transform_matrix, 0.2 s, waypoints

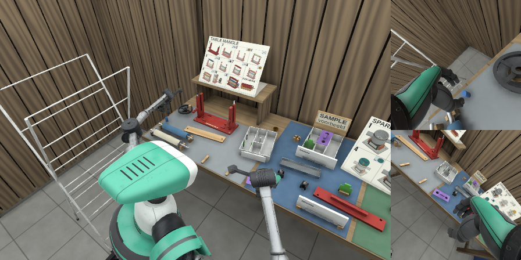R 434 -156 253, 0 0 -100, 83 56 0, 39, tips 15 20 124, 21 74 125, 4 74 125, -12 75 122, -28 77 109. L 406 769 76, 0 0 -100, 24 -97 0, 39, tips 15 -20 124, 24 -74 126, 6 -74 125, -10 -40 66, -21 -39 60. Base. Camera -2 -556 1022, 33 70 -63, 88 -47 -7
right matrix: -0.560 0.828 -0.004 0.434 0.828 0.560 0.000 -0.156 0.002 -0.003 -1.000 0.253; gripper: 0.039; thumb: 0.015 0.020 0.124; index: 0.021 0.074 0.125; middle: 0.004 0.074 0.125; ring: -0.012 0.075 0.122; little: -0.028 0.077 0.109
left matrix: 0.970 0.242 0.005 0.406 0.242 -0.970 0.002 0.769 0.005 -0.001 -1.000 0.076; gripper: 0.039; thumb: 0.015 -0.020 0.124; index: 0.024 -0.074 0.126; middle: 0.006 -0.074 0.125; ring: -0.010 -0.040 0.066; little: -0.021 -0.039 0.060
base: 0.000 0.000 0.000

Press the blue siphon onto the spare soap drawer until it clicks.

right matrix: -0.560 0.828 -0.003 0.434 0.828 0.560 0.000 -0.156 0.002 -0.003 -1.000 0.253; ring: -0.012 0.076 0.122
left matrix: 0.970 0.242 0.005 0.407 0.242 -0.970 0.002 0.769 0.005 -0.001 -1.000 0.076; middle: 0.006 -0.073 0.125; little: -0.021 -0.040 0.060
